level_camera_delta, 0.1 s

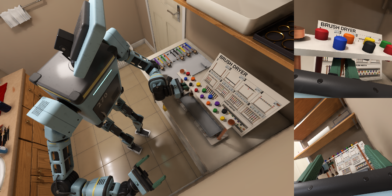R -103 684 75, 77 -45 45, 61 31 -73, 99. L 138 691 519, 98 0 19, 19 0 -98, 11. Base. Camera 906, -17 82 54, 98 20 0

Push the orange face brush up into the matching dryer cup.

R500500500 L497501499500500500514 B500500500
